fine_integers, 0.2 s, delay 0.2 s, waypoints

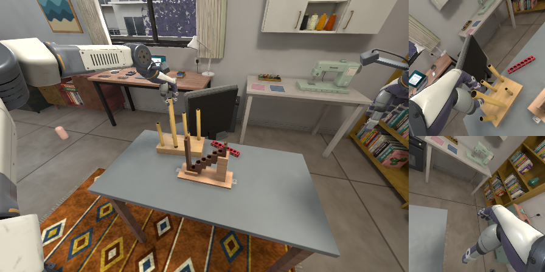R 626 -369 1120, 0 0 -100, 87 -50 0, 96, tips 15 -12 123, 21 106 124, 4 106 125, -13 107 122, -28 104 102. L 696 314 1069, 0 0 -100, -95 31 0, 13, tips 15 -32 124, 24 -58 125, 6 -62 125, -10 -41 57, -21 -41 52. Base. Camera 134 21 1358, 77 19 -62, 24 -97 0
62562,-36894,112031,27177,15740,-6,9600,1494,-1202,12307,2111,10563,12425,395,10632,12533,-1255,10667,12163,-2813,10436,10223,69646,31405,106902,18425,-25430,-40,1328,1480,-3179,12384,2352,-5827,12519,639,-6189,12508,-961,-4107,5693,-2140,-4063,5185,0,0,0

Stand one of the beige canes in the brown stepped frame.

62524,-36931,112039,27178,15741,1,9600,1492,-1200,12307,2112,10562,12425,393,10631,12533,-1256,10666,12164,-2814,10435,10224,62866,20126,106935,18541,-25296,21,35,1702,-4677,11886,2252,-5027,12219,560,-5377,12195,-1007,-4335,5562,-2159,-4211,5054,1,0,0
